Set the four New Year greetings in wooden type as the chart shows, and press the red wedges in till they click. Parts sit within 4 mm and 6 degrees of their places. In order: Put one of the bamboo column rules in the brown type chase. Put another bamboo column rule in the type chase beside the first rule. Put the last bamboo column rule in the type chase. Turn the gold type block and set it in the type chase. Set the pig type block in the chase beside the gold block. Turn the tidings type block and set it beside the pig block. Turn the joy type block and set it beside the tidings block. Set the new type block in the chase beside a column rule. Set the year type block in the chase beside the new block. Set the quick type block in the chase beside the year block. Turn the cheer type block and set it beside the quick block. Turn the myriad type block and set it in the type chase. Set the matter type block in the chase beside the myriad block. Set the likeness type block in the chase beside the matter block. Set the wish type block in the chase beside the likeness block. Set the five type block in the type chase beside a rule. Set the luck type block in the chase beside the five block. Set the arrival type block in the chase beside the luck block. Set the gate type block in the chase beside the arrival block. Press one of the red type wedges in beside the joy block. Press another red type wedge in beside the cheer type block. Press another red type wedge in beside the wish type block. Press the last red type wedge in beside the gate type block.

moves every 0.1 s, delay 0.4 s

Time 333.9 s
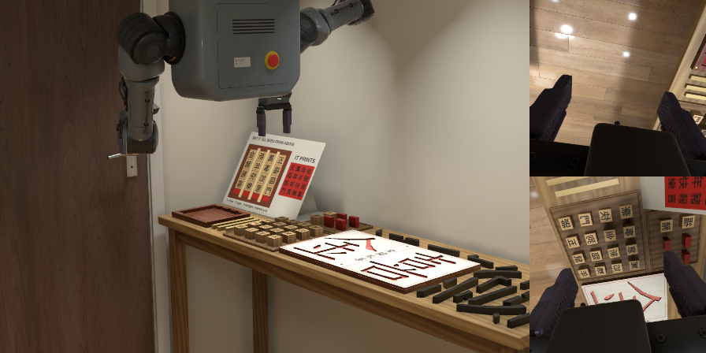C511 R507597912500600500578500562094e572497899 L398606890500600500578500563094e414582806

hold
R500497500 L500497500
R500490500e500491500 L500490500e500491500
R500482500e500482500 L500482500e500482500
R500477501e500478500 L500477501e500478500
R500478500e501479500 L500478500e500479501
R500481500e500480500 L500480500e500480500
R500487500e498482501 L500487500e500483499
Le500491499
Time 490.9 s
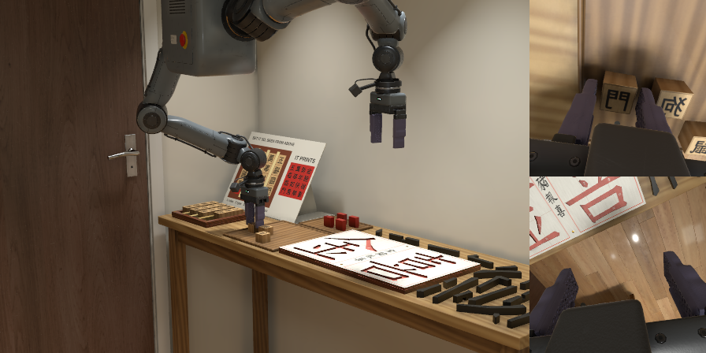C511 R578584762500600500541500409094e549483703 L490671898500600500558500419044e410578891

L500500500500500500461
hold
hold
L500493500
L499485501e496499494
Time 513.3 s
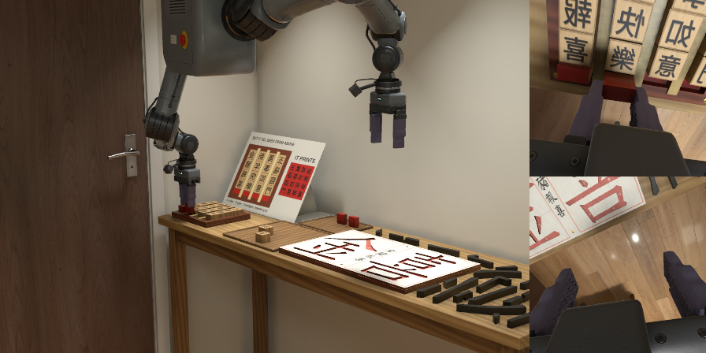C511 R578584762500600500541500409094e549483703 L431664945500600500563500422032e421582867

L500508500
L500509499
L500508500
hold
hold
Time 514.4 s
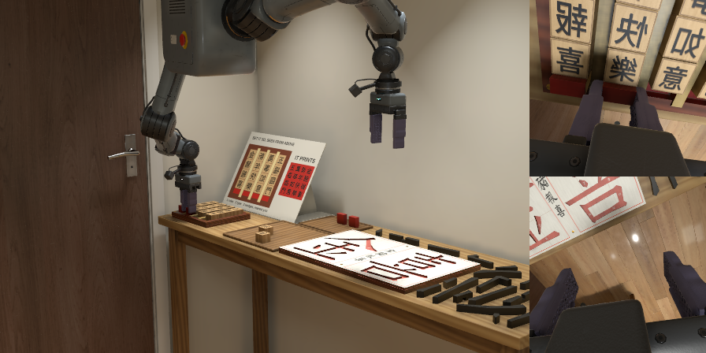C511 R577584762500600500541500409094e549483703 L431669945500600500563500422032e418581869

L500501500500500500510
L500501500500500500507
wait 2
L500499500
L500491500
L502482499500500500505
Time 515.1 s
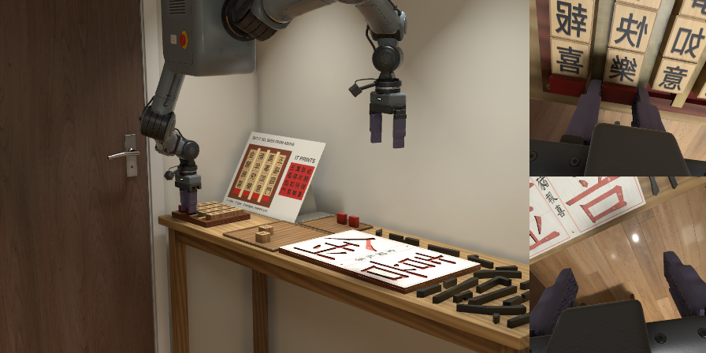C511 R578584762500600500541500409094e549483703 L431669945500600500563500422042e418581868

L511475495
L522473489
L535483482
L545494478
L549499476
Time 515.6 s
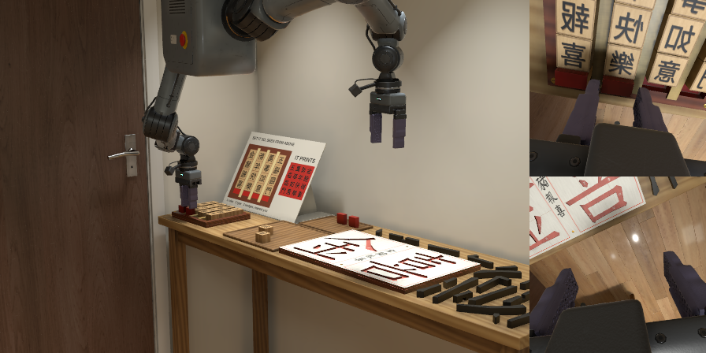C511 R577584762500600500541500409094e549483703 L432663945500600500563500422039e420581867

L549500476
L549500476
L549500476
L549500476
L548501476
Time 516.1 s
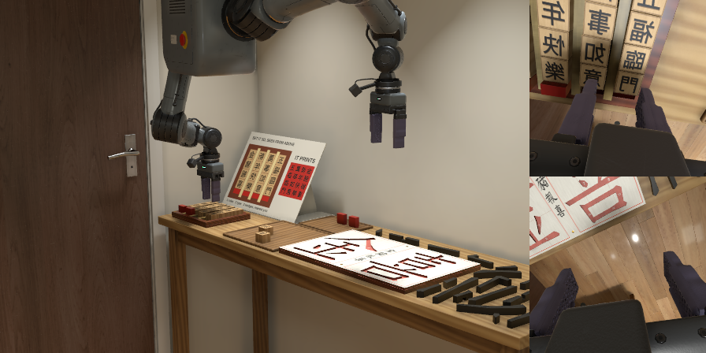C511 R578584762500600500541500409094e549483703 L455657934500600500563500422044e428582858

L549501476
L549500476
L549499476
L549500477
L551500481
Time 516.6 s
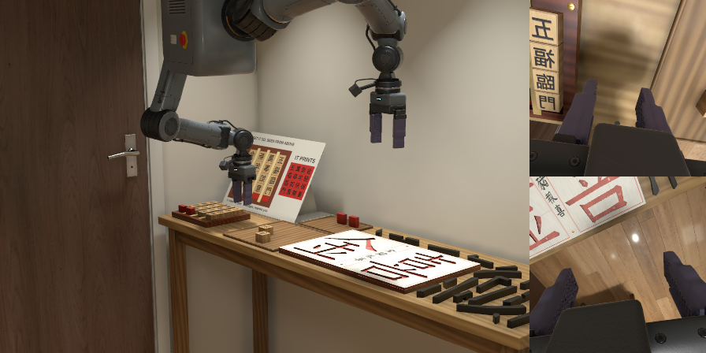C511 R577584762500600500541500409094e549483703 L482657921499600500563500422044e421580862

L552500485
L553500491
L554500497
L554499503
L553499508
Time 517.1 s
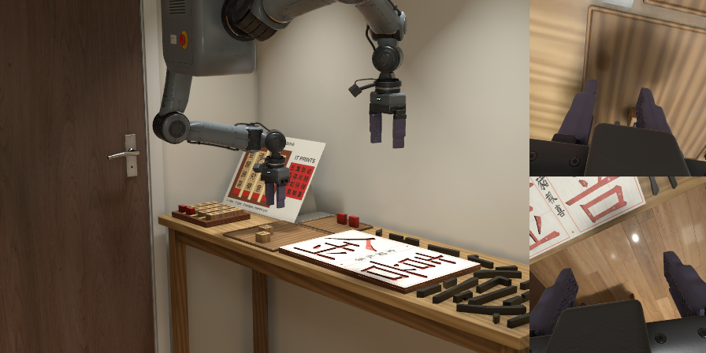C511 R577584762500600500541500409094e549483703 L510657909500600500563500422044e427584875

L552499513
L552500515
L548502515
L542505514
L528509510
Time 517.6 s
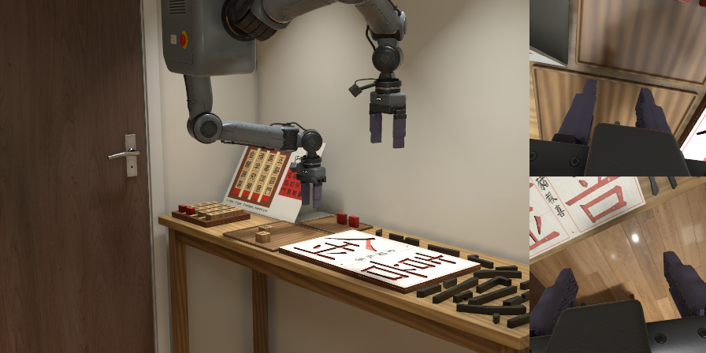C511 R577584762500600500541500409094e549483703 L540657911500600500563500422044e452586885

L514512505
L503511501
L501505500
L500502500
hold
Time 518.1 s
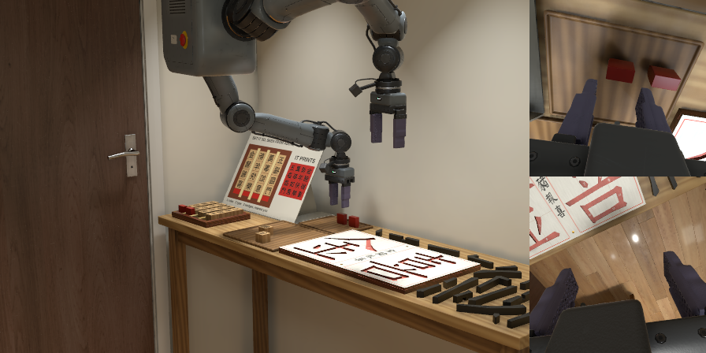C511 R578584762500600500541500409094e549483703 L561660918500600500563500422044e478579894

hold
hold
L500504500
L499509500
L499512500
L500513501500500500460
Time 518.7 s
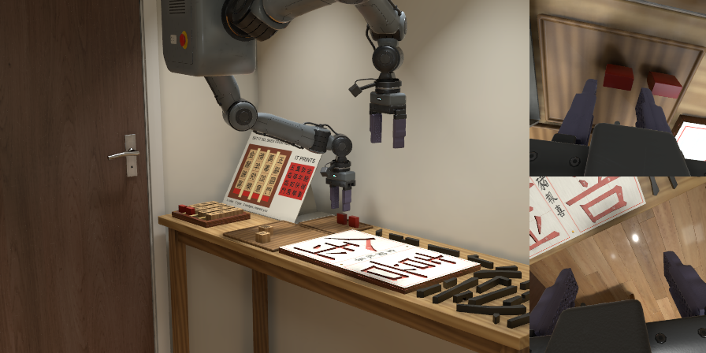C511 R578584762500600500541500409094e549483703 L562662918500600500563500422044e480578895

L501509500500500500460
L500504500500500500460
hold
L500500500500501500467
hold
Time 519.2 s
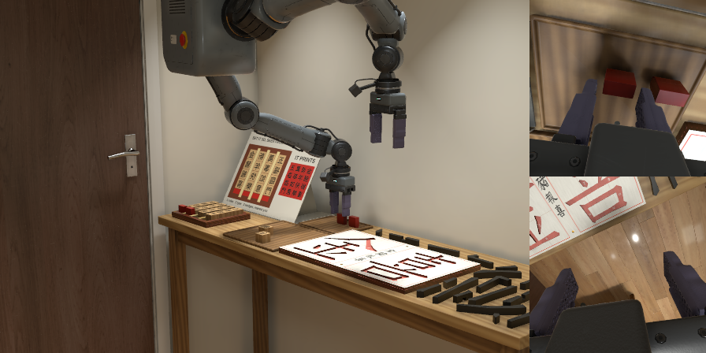C511 R577584762500600500541500409094e549483703 L562668918500600500563500422044e482577896

L500500500500500500500
hold
hold
hold
hold
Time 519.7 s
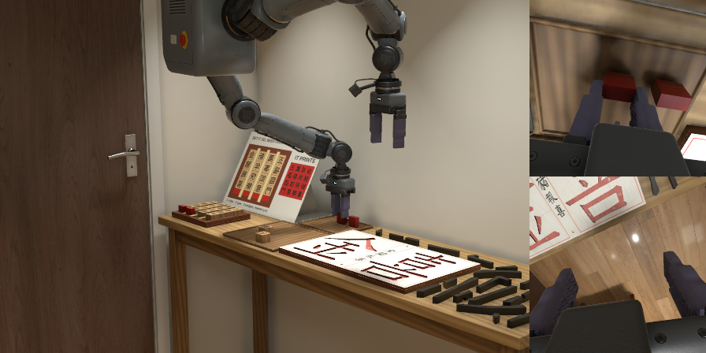C511 R578584762500600500541500409094e549483703 L562669918500600500562500422032e482577897

Le501499505
hold
Le502497508
L501496499
L500489500
L498478499
L496465498
L484466496
